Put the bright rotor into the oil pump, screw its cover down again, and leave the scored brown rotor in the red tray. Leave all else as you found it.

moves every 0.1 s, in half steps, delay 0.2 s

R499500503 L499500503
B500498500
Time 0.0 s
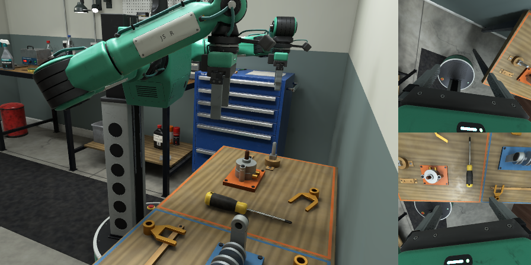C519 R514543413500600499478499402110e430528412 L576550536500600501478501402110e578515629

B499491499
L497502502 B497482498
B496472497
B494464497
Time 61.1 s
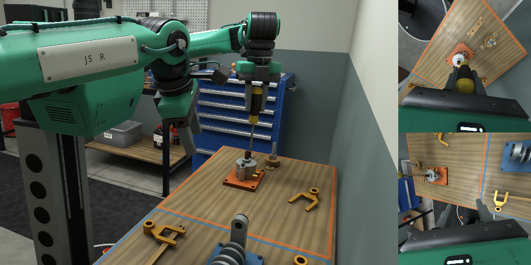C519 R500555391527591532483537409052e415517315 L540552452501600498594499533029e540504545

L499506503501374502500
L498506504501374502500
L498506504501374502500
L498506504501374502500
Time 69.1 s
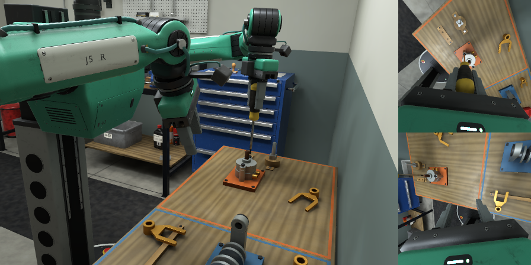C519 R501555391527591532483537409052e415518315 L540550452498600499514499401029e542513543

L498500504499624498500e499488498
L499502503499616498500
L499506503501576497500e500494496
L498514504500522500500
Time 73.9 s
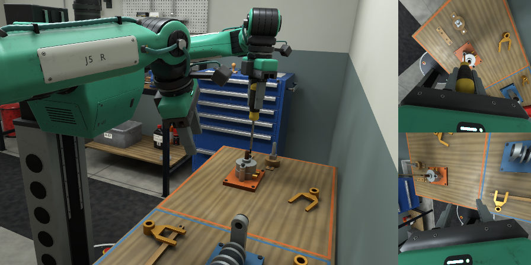C519 R500555391527591532483537409052e415518315 L540550452499600499510499401029e541510544

L498500504501624497500
L498500504501616497500
L498500501500574500500
L498498501500528500500
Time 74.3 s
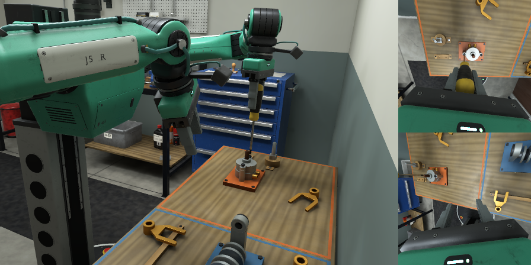C519 R500555391527591532483537409052e415518315 L540550452499600500429499430029e542512543

L499498503500506500500
L498498504
hold
hold
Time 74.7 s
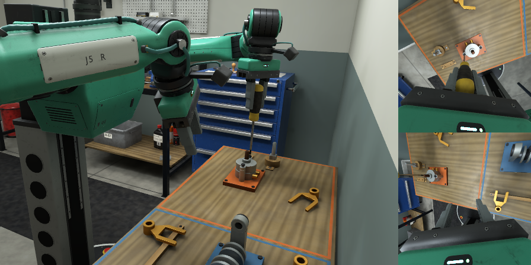C519 R500555391527591532483537409052e415518315 L540550452498600501415499447029e542513543

L499506503500496500500
L499512503500486500500
L499510503500448500500
L498504504500408500500e499492506
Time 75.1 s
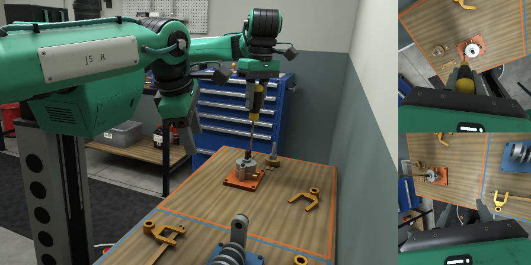C519 R500555391527591532483537409052e415518315 L540551452498600501416499446029e542514543

L499502503500384500500
L499502503500378500500
L499502503501374502500
L499502503500374500500e498486504
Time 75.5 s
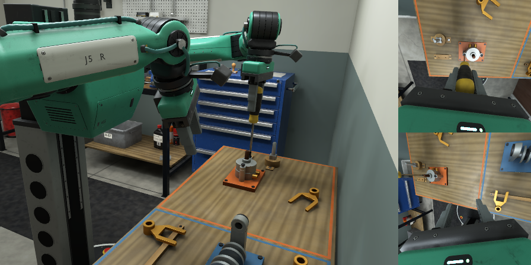C519 R500555391527591532483537409052e415518315 L540552452498600499466499406029e542512544

L499502503500374500500
L499502503500376500500
L499502503501376502500e497482502
L499502503501374502500
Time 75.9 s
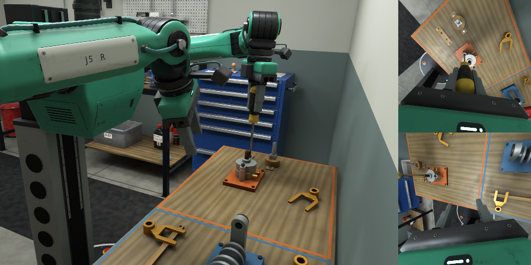C519 R500555391527591532483537409052e415518315 L540552452499600498553499415029e541509545

L499502503501372502500
L498502504502376499500
L498502504500374500500
L498502504501376502500
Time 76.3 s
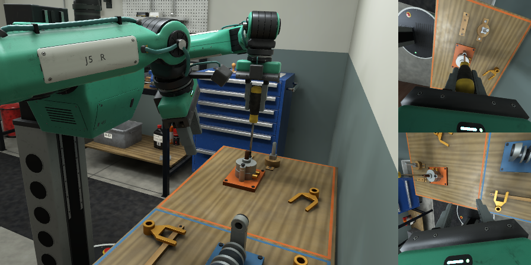C519 R500555391527591532483537409052e415518315 L540552452500600498599500489029e540504545

L499502503501374502500e496480498
L499502503501374502500
L498502504501374502500
L498502504501376502500e494476494
